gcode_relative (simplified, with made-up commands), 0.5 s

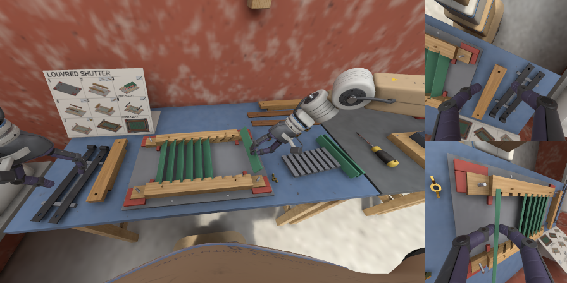R 388 -197 104, 0 57 -82, -1 82 57, 1, tips 0 -8 145, 0 10 147. L 307 360 188, 0 0 -100, -43 90 0, 53, tips 0 35 146, 0 -35 146. Base. Camera 97 -8 530, 64 -7 -76, -10 -99 0

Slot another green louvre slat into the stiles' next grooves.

T1 G91 G1 X7.9 Y85.9 Z-11.9 A8.4 B-0.4 C-1.5 S0.0
T2 G91 G1 X0.1 Y0.4 Z-0.2 A0.0 B0.0 C0.0 S53.6
